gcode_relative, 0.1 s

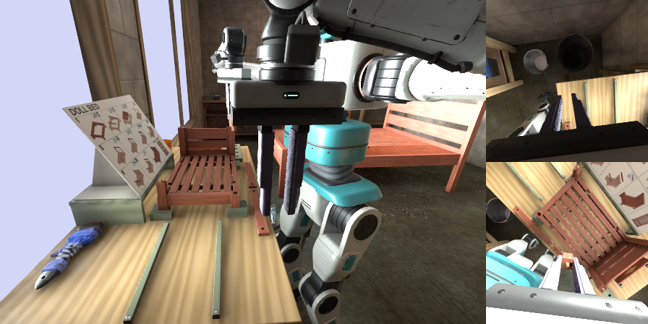R 306 -172 282, 0 -2 -100, 40 -92 1, 25. L 418 380 254, 0 0 -100, 97 -25 0, 24. Base. Camera 561 625 425, -32 -88 -36, -94 34 1

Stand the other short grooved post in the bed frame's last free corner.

T1 G91 G1 X7.0 Y24.0 Z-1.3 A0.2 B-0.1 C6.6 S0.0
